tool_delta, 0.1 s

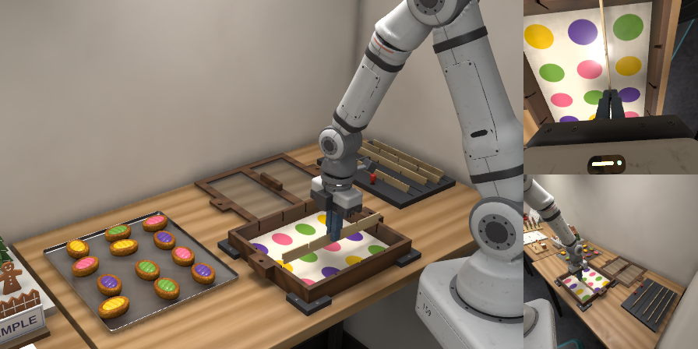R 164 798 1267, 0 100 0, 61 0 -79, 2. Base. Camera 869, 1 46 89, 100 -1 0

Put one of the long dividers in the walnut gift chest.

R500500509500500500498 B500500500
